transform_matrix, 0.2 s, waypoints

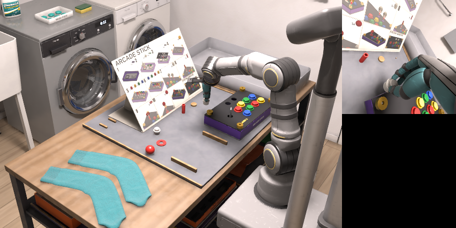R 476 -192 123, 0 0 -100, 54 -84 0, 12, tips 12 26 105, 19 50 106, 3 50 105. Base. Camera -305 1063 1023, 50 -66 -55, -79 -61 1
matrix: 0.839 0.543 0.004 0.476 0.543 -0.839 0.002 -0.192 0.004 0.000 -1.000 0.123; gripper: 0.012; thumb: 0.012 0.026 0.105; index: 0.019 0.050 0.106; middle: 0.003 0.050 0.105
base: 0.000 0.000 0.000

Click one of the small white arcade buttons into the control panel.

matrix: 0.838 0.545 0.003 0.453 0.545 -0.838 0.001 -0.251 0.003 0.001 -1.000 0.127; gripper: 0.000; thumb: 0.014 0.037 0.102; index: 0.017 0.040 0.102; middle: 0.004 0.048 0.104
